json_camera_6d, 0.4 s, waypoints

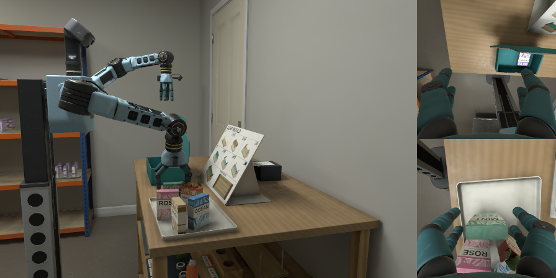R -128 158 1110, -7 92 38, 97 -2 23, 88, tips 19 -52 131, 19 52 131, -19 52 131, -19 -52 131. L -232 -223 1694, -1 99 14, 31 14 -94, 112, tips 19 66 131, 19 -66 131, -19 -66 131, -19 66 131. Base. Camera 414, 1 -99 -14
{"right": {"position": [-0.128, 0.158, 1.110], "rotation": [-0.225, -0.389, 0.893, 0.972, -0.023, 0.235], "gripper": 0.088, "thumb": [0.019, -0.052, 0.131], "index": [0.019, 0.052, 0.131], "middle": [-0.019, 0.052, 0.131], "ring": [-0.019, -0.052, 0.131]}, "left": {"position": [-0.232, -0.223, 1.694], "rotation": [0.949, -0.036, 0.312, 0.314, 0.140, -0.939], "gripper": 0.112, "thumb": [0.019, 0.066, 0.131], "index": [0.019, -0.066, 0.131], "middle": [-0.019, -0.066, 0.131], "ring": [-0.019, 0.066, 0.131]}, "base": [0.000, 0.000, 0.000]}

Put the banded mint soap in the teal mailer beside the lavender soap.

{"right": {"position": [-0.128, 0.165, 1.110], "rotation": [-0.224, -0.389, 0.894, 0.972, -0.024, 0.233], "gripper": 0.085, "thumb": [0.019, -0.048, 0.131], "index": [0.019, 0.049, 0.131], "middle": [-0.019, 0.049, 0.131], "ring": [-0.019, -0.049, 0.131]}, "left": {"position": [-0.232, -0.223, 1.694], "rotation": [0.949, -0.036, 0.312, 0.314, 0.139, -0.939], "gripper": 0.112, "thumb": [0.019, 0.066, 0.131], "index": [0.019, -0.066, 0.131], "middle": [-0.019, -0.066, 0.131], "ring": [-0.019, 0.066, 0.131]}, "base": [0.000, 0.000, 0.000]}
